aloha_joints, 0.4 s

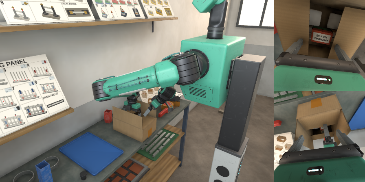R joints 69 10 -114 123 27 -97 120, 389 28 996, 57 3 -82, -4 100 1, 110. L joints 69 24 -104 94 67 -70 -10, 519 64 912, 1 1 -100, -100 -5 -1, 109. Torso joints 835. Base. Camera -259 976 1619, 58 -72 -39, -78 -63 1
[1.201, 0.417, -1.815, 1.646, 1.167, -1.226, -0.178, 0.99, 1.206, 0.167, -1.995, 2.144, 0.464, -1.685, 2.086, 1.00, 0.835, 0.000, 0.000, 0.000]

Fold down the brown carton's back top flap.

[1.198, 0.415, -1.817, 1.641, 1.172, -1.227, -0.182, 0.99, 1.173, 0.330, -1.800, 2.226, 0.633, -1.619, 2.190, 1.00, 0.835, 0.000, 0.000, 0.000]
